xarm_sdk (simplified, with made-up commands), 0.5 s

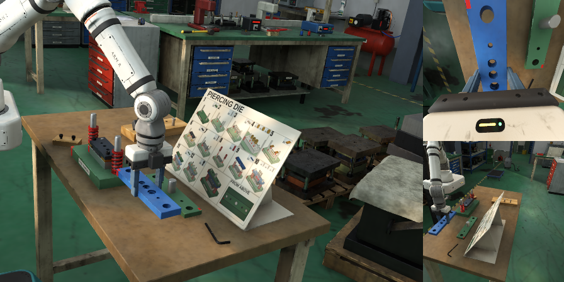R 423 -475 96, 0 1 -100, 99 13 0, 56. Base. Camera 40 -1427 652, 47 80 -37, 88 -46 11
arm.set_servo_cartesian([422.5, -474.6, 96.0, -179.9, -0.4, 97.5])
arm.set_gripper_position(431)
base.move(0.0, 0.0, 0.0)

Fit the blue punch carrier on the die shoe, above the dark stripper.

arm.set_servo_cartesian([422.1, -393.2, 185.8, -179.9, -0.3, 97.0])
arm.set_gripper_position(354)
base.move(-0.2, 0.0, 0.0)
